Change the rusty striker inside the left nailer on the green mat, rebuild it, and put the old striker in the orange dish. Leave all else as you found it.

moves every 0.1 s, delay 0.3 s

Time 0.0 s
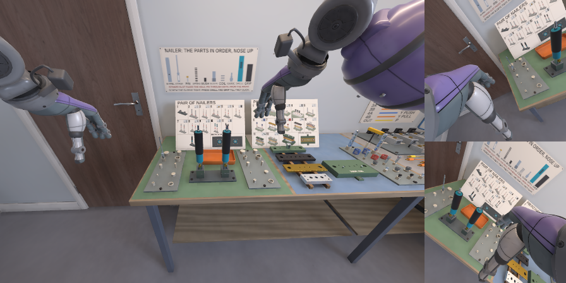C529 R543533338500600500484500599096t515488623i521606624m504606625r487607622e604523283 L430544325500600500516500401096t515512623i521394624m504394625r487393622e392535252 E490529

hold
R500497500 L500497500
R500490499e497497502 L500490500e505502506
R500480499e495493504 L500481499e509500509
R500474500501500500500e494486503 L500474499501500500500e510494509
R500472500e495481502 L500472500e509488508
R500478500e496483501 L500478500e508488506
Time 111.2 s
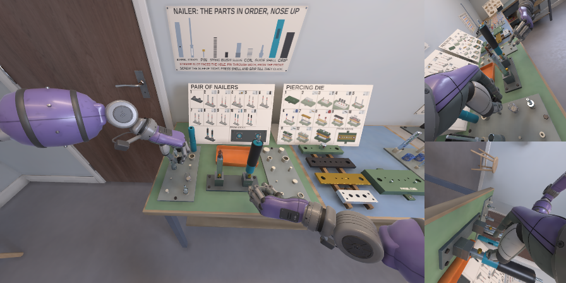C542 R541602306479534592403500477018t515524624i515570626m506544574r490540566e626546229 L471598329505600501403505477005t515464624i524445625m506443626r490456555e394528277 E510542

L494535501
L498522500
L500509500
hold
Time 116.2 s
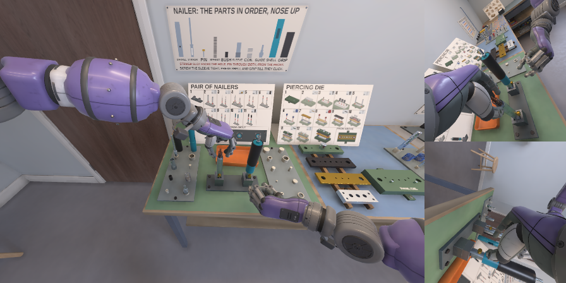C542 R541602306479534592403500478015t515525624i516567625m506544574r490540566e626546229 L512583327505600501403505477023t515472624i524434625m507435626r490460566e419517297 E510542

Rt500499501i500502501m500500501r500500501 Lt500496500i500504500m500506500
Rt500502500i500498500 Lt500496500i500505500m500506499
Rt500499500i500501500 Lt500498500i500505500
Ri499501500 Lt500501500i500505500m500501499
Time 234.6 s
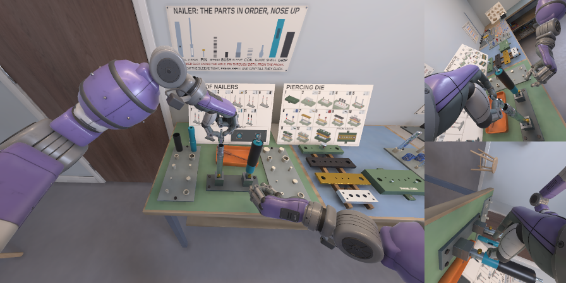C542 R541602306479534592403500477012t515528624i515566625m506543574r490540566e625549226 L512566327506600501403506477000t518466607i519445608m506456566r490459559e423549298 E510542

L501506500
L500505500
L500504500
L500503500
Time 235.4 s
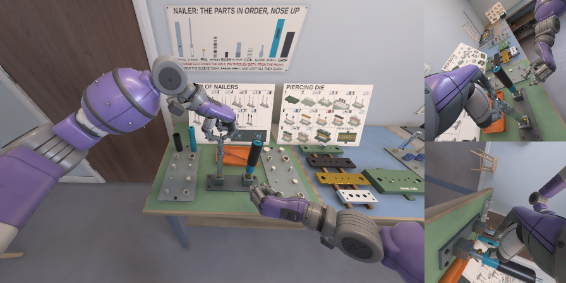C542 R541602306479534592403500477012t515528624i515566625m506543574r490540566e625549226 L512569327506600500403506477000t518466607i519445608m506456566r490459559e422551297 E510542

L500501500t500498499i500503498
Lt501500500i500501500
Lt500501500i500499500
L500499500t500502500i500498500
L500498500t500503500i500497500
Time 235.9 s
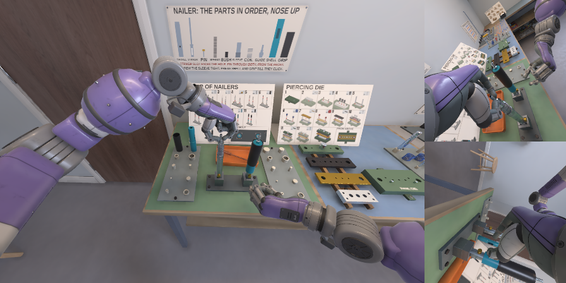C542 R541602306479534592403500477012t515528624i515566625m506543574r490540566e625549226 L512570327506600500403506477000t518466607i519445609m506456566r490459559e422551297 E510542

L500497500t500505500i499492500m500500502r500500502
L500494500t499510501i498487499m500500505r500501505
L500490500t499507501m500500506r500501506
L500482500t499502499i499494499m500500506
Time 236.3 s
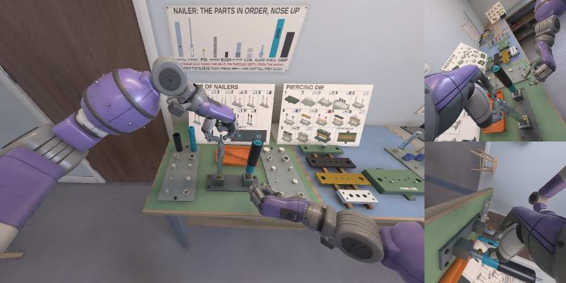C542 R541602306479534592403500477012t515528624i515566625m506543574r490540566e625549226 L512569327506600500403506477005t518470607i518442609m506456566r490459559e422551297 E510542

L500476500t500499499r500500503e502485505
L500477500
L500485500m500500501
L500493500
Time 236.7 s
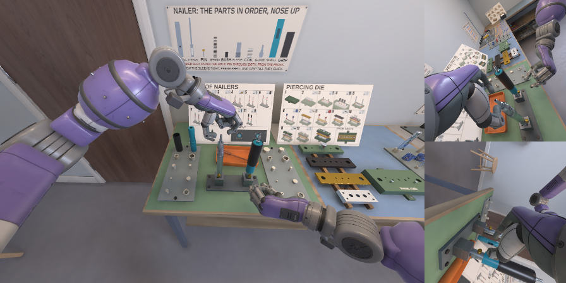C542 R541602306479534592403500477012t515528624i515566625m506543574r490540566e625549226 L512562327507600500403506477016t517475607i517431607m506457573r490460565e423547298 E510542

hold
hold
hold
Lt500500501i500499502m500500501
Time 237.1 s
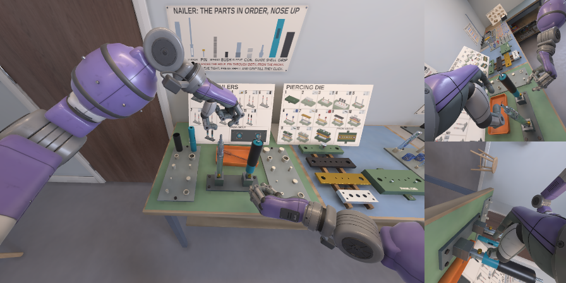C542 R541601306479534592403500477012t515528624i515566625m506543574r490540566e625549226 L512558327506600500403506477016t517475607i517431607m506457574r490460566e424545299 E510542

Lt501506509i500491511m499499512
Lt500519516i501478517m498486534
Lt499530516i504469514m499456548
Lt498530508i505476506m501442538
Li506488501m502451517
Lt499509498i504494499m501473502
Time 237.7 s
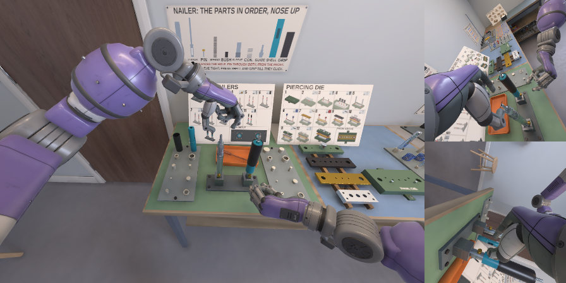C542 R541601306479534592403500477012t515528624i515566625m506543574r490540566e625549226 L512558327506600500403506477050t517492622i518409625m505444608r490460566e424545299 E510542

hold
Lm500497500
Rt500498500i500502500 Lt499496501i500501500m500501500
R497500501500501500500t500497500 L499501502t499489501i500506501m500507500
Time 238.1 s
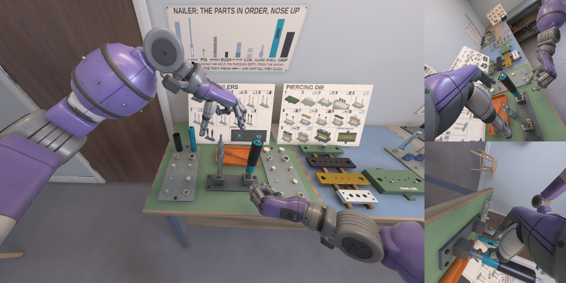C542 R541601306479534592403500477012t515528624i515566625m506543574r490540566e625549226 L512558327506600500403506477096t516511623i524395625m506395625r490460566e424545299 E510542

R493501502500502500500i500502500 L497503504t499484501i500512501m500512500
R490502501500502500500e496512502 L495505506t500486501i500514501m500512500
R483501503500504501500e496502518 L493507510t500488500i500512500m500512500
R477502506500506500500 L489510516t500487500i500511500m500512500
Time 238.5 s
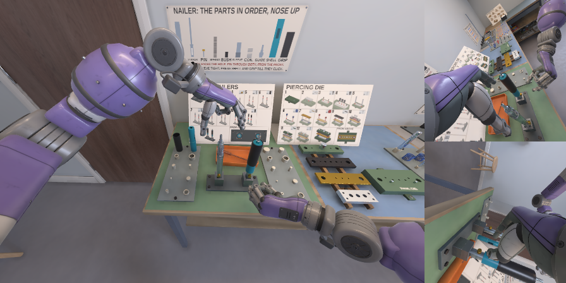C542 R540602307480534592402500478015t515525624i515568625m506543574r490540566e625552225 L511559328506600500403506477086t515502624i524401625m506400625r490460566e424545299 E510542

R472505507500507499500 L487513520t500487500i500511500m500512500
R464507507500509499500 L483517525t500495500i500511500m500512500
R454508509500512500500 L479522532t500497500i500506500m500510500
R455508511499512500500 L475525537t500498500i500505500m500505500
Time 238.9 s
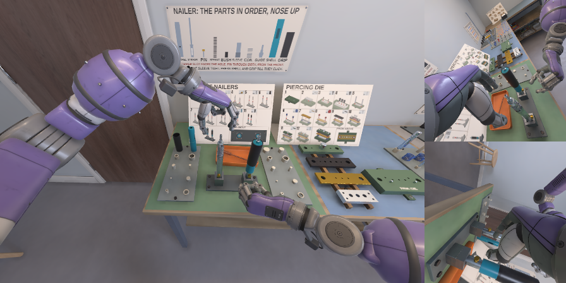C542 R531603309486534593401499486016t515525624i515568625m506544574r490540566e621553237 L507563334506600500403506477055t515486625i524416626m506415625r490460566e422547298 E510542

R463507513499509499500 L473527539501500501500i500503500m500503500
R476507519500506500500e472512528 L474526538t500501500i500501500
R488508528 L475526538t500496499i500503499m500504499r500500499
R496508529 L475526538t500498500i500501500m500501500r501500500
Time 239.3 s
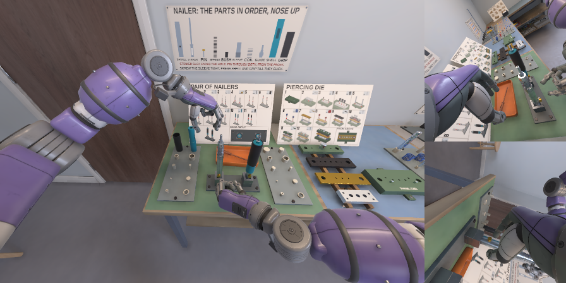C542 R516605313499535594400500500016t515525624i515568625m506544574r490540566e611560252 L499571346507600499403506477044t515483625i524424626m506424625r490460566e421549297 E510542

R499506522 L474526538501499501500t500496500i500503500m500502500
R499503512 L478527533t500500501i500499500m500499500r500500501
L483527526t500501500
L490524516t500501500i500499500
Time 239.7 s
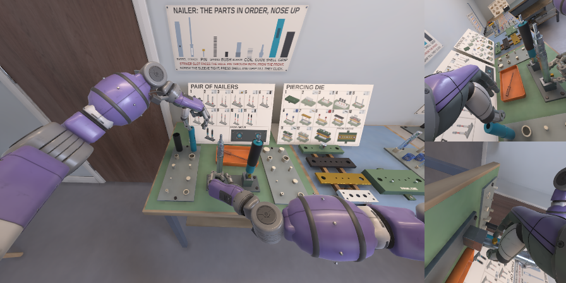C542 R511609324503534594400500503016t515525624i515568625m506544574r490540566e602563262 L487584364506600500403506477039t515480624i524426625m506427625r490460566e426551299 E510542

R501500500 L495519507
L499512502
hold
hold
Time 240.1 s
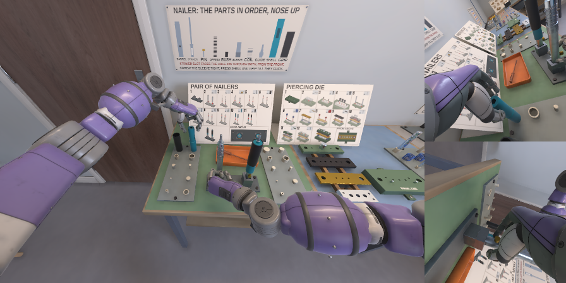C542 R511609325503534594400499503016t515525624i515568625m506544574r490540566e601563262 L482594372505600500403505477040t515481625i524426625m506426625r490460566e432553300 E510542

L500500500t500499500
Lt500494500i500505500m500504500
hold
Lt500495500i500505500m500504500
Lt500495500i500505500m500504500
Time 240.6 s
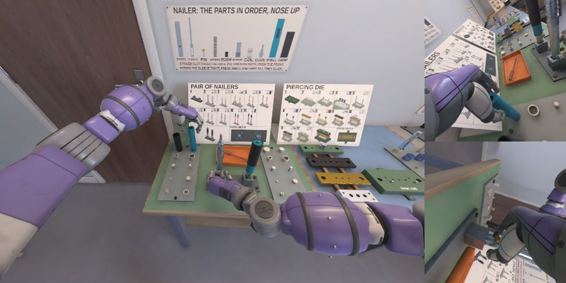C542 R511609325503534594400499503016t515525624i515568625m506544574r490540566e601563262 L482595372505600501403505477038t515479625i524427625m506427625r490460566e432553300 E510542

Lt500495500i500505500m500504500
Lt500495500i500505500m500504500
Lt500495500i500505500m500504500
Lt500500499i500505500m500499500
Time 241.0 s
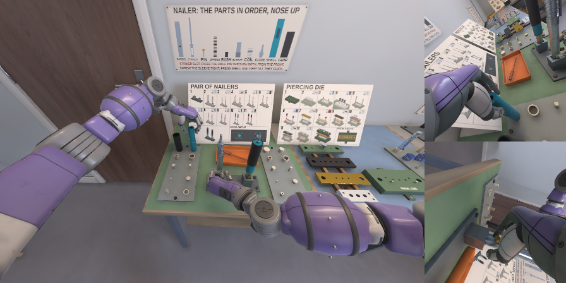C542 R511609325503534594400499503016t515525624i515568625m506544574r490540566e601563262 L482595372505600501403505477025t515473625i524434625m506432625r490460566e432553300 E510542

Lt500494498i500502499m500502499r500500499
Lt501488496i499504498m500504498r500500497
Lt502484496i499505498m500506498
Lt501489497i499505498m500505498r500500497
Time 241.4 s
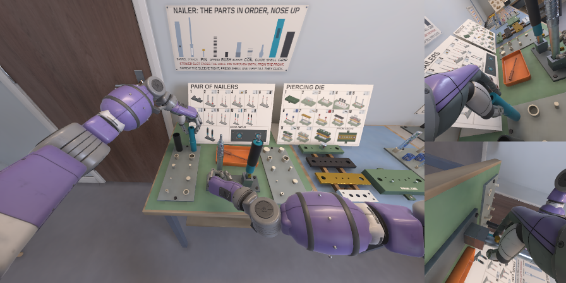C542 R512609325503534594400499503016t515525624i515568625m506544574r490540566e601563262 L482595372505600501403505477022t515473625i524437626m506433625r490460566e432553300 E510542

L500496500r500500497
L500490500i499506498
L500477500t501489497r500500497
L500465500r500499497e496482503
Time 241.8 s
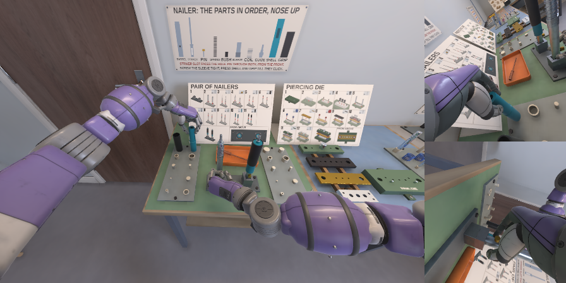C542 R512609325503534594400499503016t515525624i515568625m506544574r490540566e602563262 L482595372505600501403505477020t515470624i524436625m506434625r490460562e432553300 E510542

L500454500t501488497e496476504
L501449499m500506499r500499497
L505446493
L510450485m500506498r500499498
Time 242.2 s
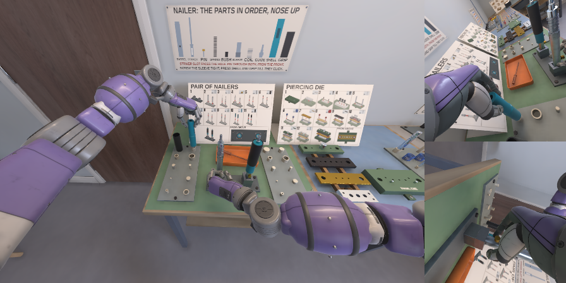C542 R512609325503534594400499503016t515525624i515568625m506544574r490540566e601563262 L482582372505600501403505477020t515470624i524436625m506434625r490459559e431547302 E510542

L515454476t501487497i499507499
L520461469t502485496i499507498m500507497r500499499
L523466465r500499499
L524468464i498507498e492491497
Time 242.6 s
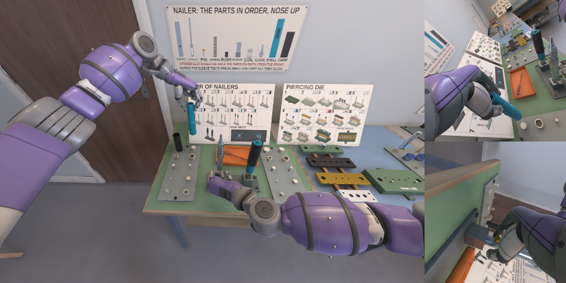C542 R511609325503534594400499503016t515525624i515568625m506544574r490540566e601563262 L486560366505600501403505477020t515470624i524436625m506434625r490458556e429539302 E510542

L524467463
L525466462
L524467463
L525467463
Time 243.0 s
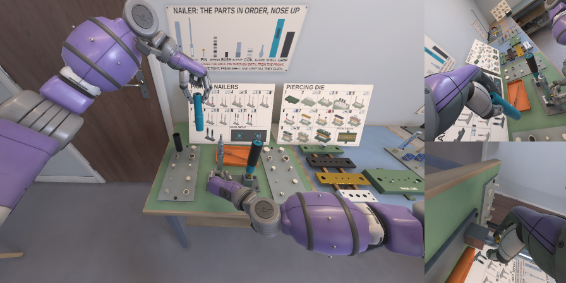C542 R512609325503534594400499503016t515525624i515568625m506544574r490540566e601563262 L495546351505600501403505477020t516470624i524436625m506434625r490457555e425535301 E510542

L524467464
L523469466
L518479472
L513491479
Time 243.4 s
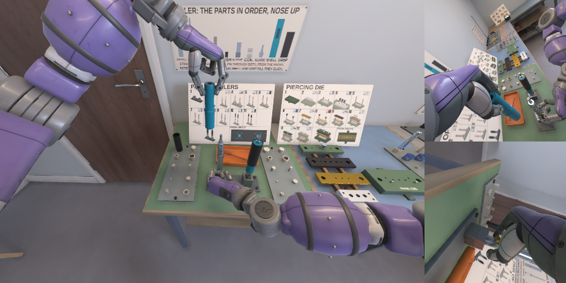C542 R512609325503534594400499503016t515525624i515568625m506544574r490540566e601563262 L505533336505600501403505477020t516470624i523436625m506434625r490457555e428530302 E510542

L508502488
L504510495
L501511499
hold
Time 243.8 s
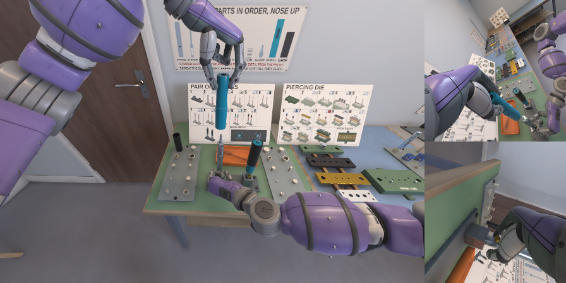C542 R511609325503534594400499503016t515525624i515568625m506544574r490540566e601563262 L511528327505600501403505477020t516470624i523436625m506434625r490457555e431527303 E510542

hold
L500500500t500485496
L500502500501500500500t501478492i499512496m500510496r500500501
L499506500t502474490i498514495m500512495e494500498
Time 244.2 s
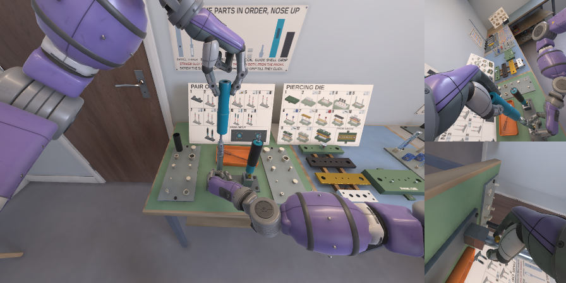C542 R511609325503534594400499503016t515525624i515568625m506544574r490540566e601563262 L512530326505600501403505477020t516470624i523436625m506434625r490457555e430529303 E510542

L499512500t502473489i498514495m500513494e494504498
L499519499
L500528500t503473490
L500533500
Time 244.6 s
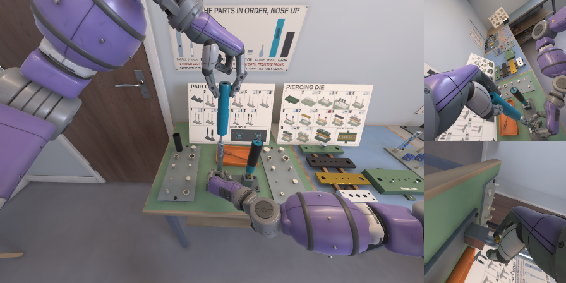C542 R511609325503534594400499503016t515525624i515568625m506544574r490540566e602563262 L511533326505600502403505477019t515469624i524437625m506434625r490457556e429529303 E510542

L500536500
L500537500
L500538500
L500537500
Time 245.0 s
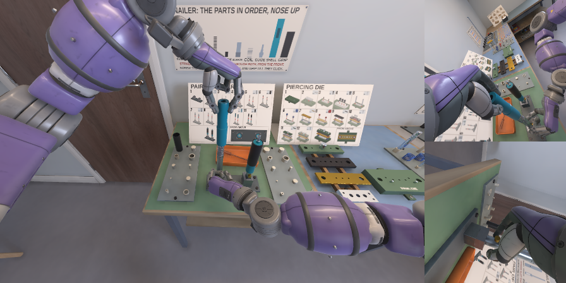C542 R512609325503534594400499503016t515525624i515568625m506544574r490540566e602563262 L511545326505600502403505477019t515469624i524437625m506434624r490457556e426537301 E510542

L500537500
L500536500
L500532500e494513493
L500527500e495509494
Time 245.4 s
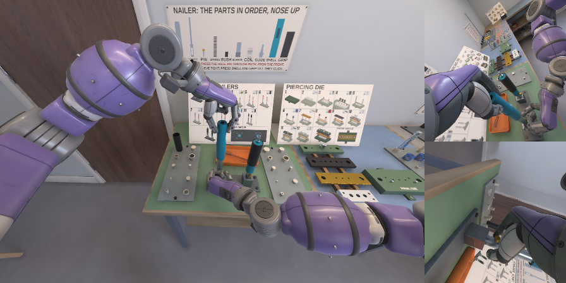C542 R512609325503534594400499503016t515525624i515568625m506544574r490540566e602563262 L511561326505600502403505477019t515469624i524437625m506434624r490457556e422546298 E510542

L500519500
L500512500
L500505500
hold
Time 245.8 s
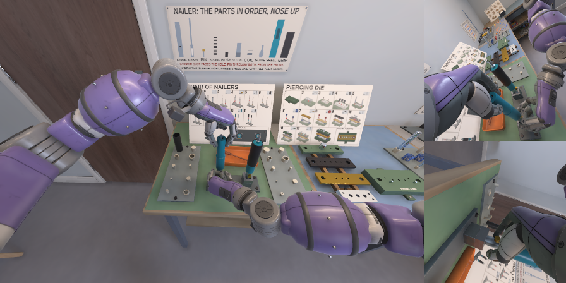C542 R512609325503534594400499503016t515525624i515568625m506544574r490540566e601563262 L511572326505600501403505477019t515469624i524437625m506434624r490457556e421550296 E510542

hold
hold
Rt500503500i500496500 L500504500
Rt500504500i500495500 L500507500
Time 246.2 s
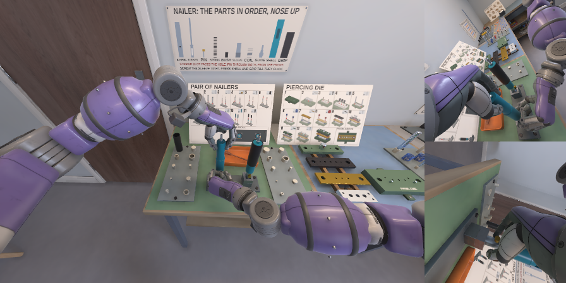C542 R512609325503534594400499503016t515525624i515568625m506544574r490540566e601563262 L511574326505600502403505477019t515469624i524437625m506434624r490457556e420552296 E510542

Rt500504500 L500510500
Rt500504500i500495500 L500513500
Ri500495500
Rt500503501i500499500
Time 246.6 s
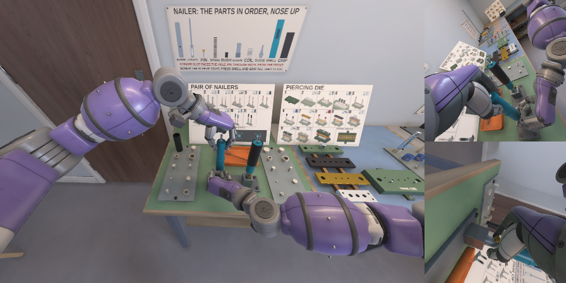C542 R512609325503534594400499503011t515528624i515565625m506543574r490540566e601563262 L511575327506600502403506477019t515469624i524437625m506434624r490457556e420552296 E510542

R500501501t500499500i500497499 L499506501
Rt501510497i502487496m500500499r500500499 L499501501
R500501501t502520493i504477492m500500497r500500497 L500497501
R501501501t503527489i505472487 L500493500
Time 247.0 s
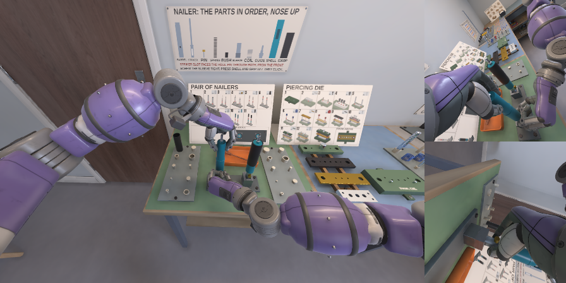C542 R511609325503534594400499503009t515530625i515563626m506544574r490540566e601564262 L511575326506600502403506477019t515470624i524437625m506435624r490457556e420552296 E510542

Ri505473488m500500497r500500497
Rt503526490i504473488m500500497r500500497
R500502498m500500497
Rm500500497r500500497
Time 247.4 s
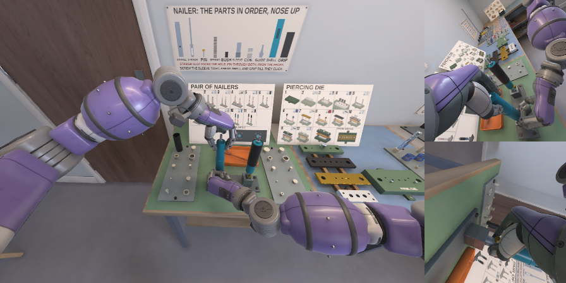C542 R511609326503534594400499503005t515532623i517561625m506544571r490540563e601563262 L511574326505600501403505477019t515470624i524437625m506434624r490457556e420552296 E510542

Rt503519493i502479491 Lt502478493i498510497m499510497
Rt501507498i500493498m500500501r500500501 L500495500t501492498i499503499m500503499
R500501498t500499500i500501500 Lt500501500i500499500m500499500
Rt501499500i501501500 L500495500t500501500i500499500
R500500499t501498500i501501500 L501495500t500502500i500499500m500498500
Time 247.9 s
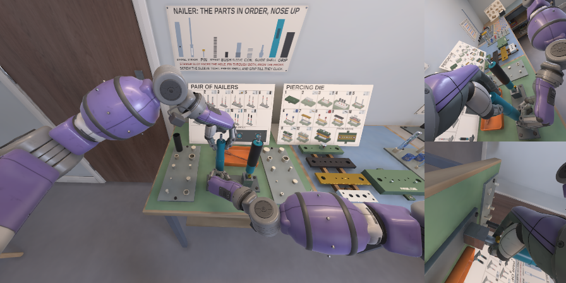C542 R511609326503534594400499503005t514532623i515561625m506544568r490540559e601564262 L511574326505600502403505477020t515470625i524436625m506434625r490457556e420552296 E510542

R500499499t500498500i500501500 L500492500t500502500i500498500m500498500
Rt500495500i500505500m500500501r500500501 L500485500t500506500i500494500m500494500r500501501
Rt500495500i499506499m500500502r500500503 L499473500t500512499i500489500m500488500r500501505
Rt501497500m500499503r500500504 L498464501t500510500m500491501r500501505
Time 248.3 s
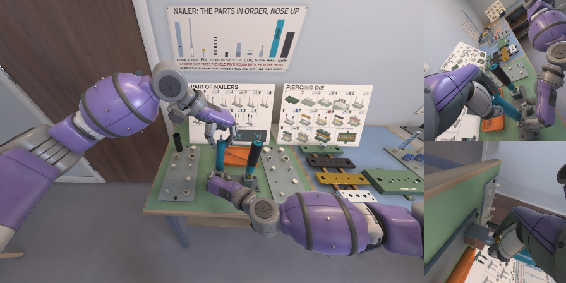C542 R511610325503534594400499503009t514529624i517564626m506544569r490540561e601563262 L511571326505600502403506477025t515473625i524434625m506432625r490457556e421550296 E510542

Ri499502500m500500503 L493467506m500495501r500501505
Rt501500501r500500502 L488479512m500500501r500501505
Rm500500502 L479499521m500501500r500501504
Rr500500501 L471515528r500501503
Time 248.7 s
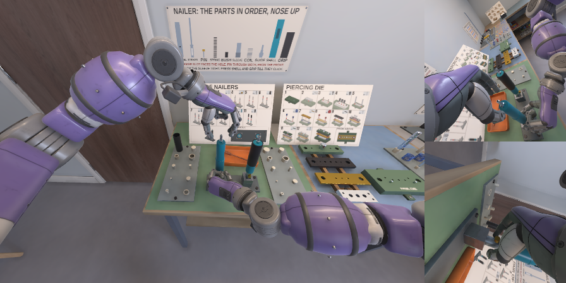C542 R511609325503534594400499503016t515525624i516569625m506543572r490540565e601563262 L510559327505600502403506477046t515484625i524424625m506422625r490458561e422544299 E510542

Rm500500501 L466526532t500499500
L465528533
L465529534
L466529534e493505495
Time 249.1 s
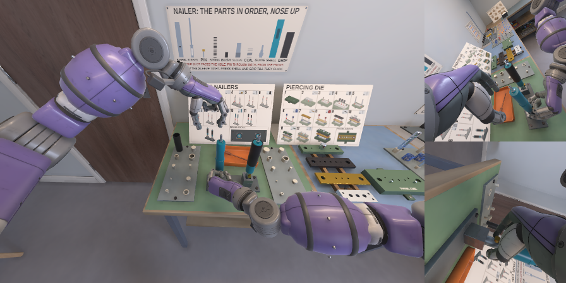C542 R511609325503534594400499503016t515525625i516570626m506543574r490540566e601563262 L499562338505600501403505477046t515484625i524423625m506423625r490460566e418546296 E510542

L465530534
L464530534
L465530534
L465530535
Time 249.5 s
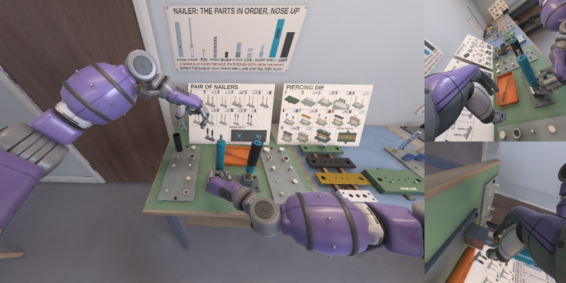C542 R511609325503534594400500503016t515525625i516569626m506543574r490540566e601563262 L485574352505600501403506477046t515484625i524423625m506423625r490460566e415549294 E510542

L467531532
L469535530
L479540521
L488542513
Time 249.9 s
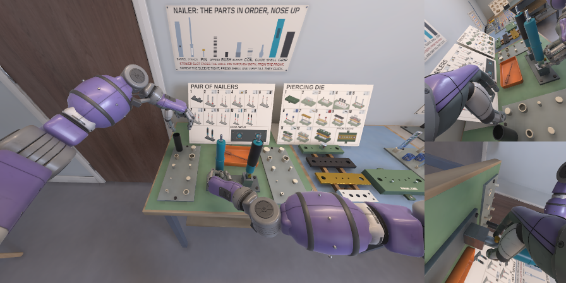C542 R511609325503534594400500503016t515525625i516569626m506543574r490540566e601563262 L470587366506600501403506477046t515484625i524423625m506423625r490460566e419551295 E510542

L495535506
L498522502
L500510500
hold
